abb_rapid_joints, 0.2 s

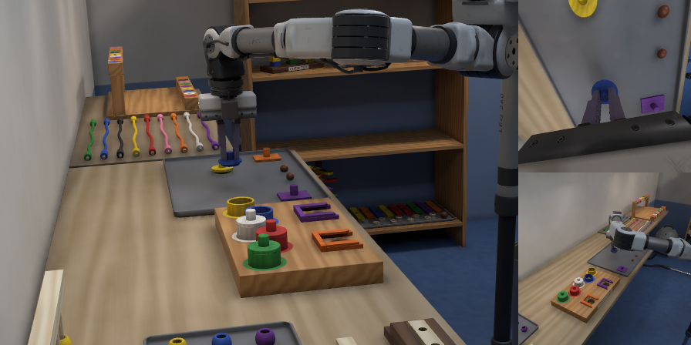R joints -38 100 93 102 82 85 26, 734 -117 81, 1 0 -100, -100 0 -1, 14. Torso joints 670. Base. Camera 920 1574 481, -14 -96 -25, -99 16 -5
MoveAbsJ [-37.6,99.7,92.9,102.2,81.7,85.2,26.2], vmax, fine, tool0;
g_MoveTo 14.4;
Set_torso [669.9];
Set_base [0.0,0.0,0.0];

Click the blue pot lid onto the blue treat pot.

MoveAbsJ [-44.7,100.4,91.9,103.9,80.5,86.2,31.5], vmax, fine, tool0;
g_MoveTo 7.5;
Set_base [-0.1,0.0,0.0];
